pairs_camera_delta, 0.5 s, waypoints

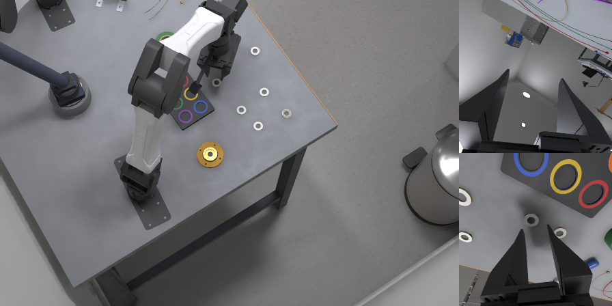R -37 -197 1697, 2 26 97, -96 -27 9, 35. L -299 -567 1742, 96 -8 27, -23 -78 58, 75. Camera 1574, 1 -33 -95

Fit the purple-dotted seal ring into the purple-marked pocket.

R: position x=+1 y=-2 z=+4 rotation rx=-1.0 ry=+0.5 rz=-2.5
